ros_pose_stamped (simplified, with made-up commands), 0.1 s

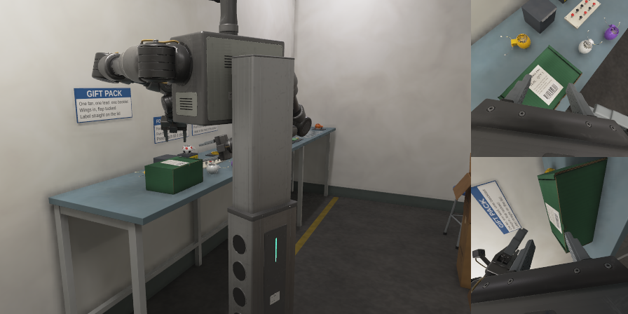R 392 -138 170, 78 57 -26, -25 -10 -96, 60. L 498 -58 228, 47 -35 -81, -63 -78 -3, 70. Base. Camera -870 781 457, 74 -65 -20, -66 -75 0
right_pose: {position: {x: 0.3922, y: -0.1377, z: 0.1698}, orientation: {x: -0.696, y: 0.383, z: -0.253, w: 0.552}}
right_gripper: {position: 0.0602}
left_pose: {position: {x: 0.4978, y: -0.0584, z: 0.2283}, orientation: {x: 0.895, y: -0.321, z: 0.297, w: 0.089}}
left_gripper: {position: 0.0700}
base: {forward: 0.0000, left: 0.0000, turn_left: 0.000}

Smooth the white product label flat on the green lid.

finished: true
